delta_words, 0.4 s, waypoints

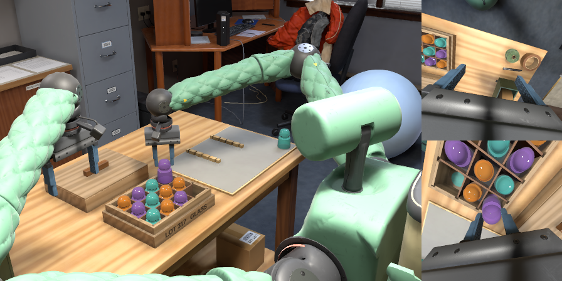R -165 756 1412, 0 100 1, -99 0 -13, 40. L -321 558 966, 0 100 0, -58 0 -81, 110. Base. Camera 883, -1 43 90, 100 2 0

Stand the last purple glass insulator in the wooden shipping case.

R left 1 down 41 tipaway 0 close 10 L right 0 tipaway 0
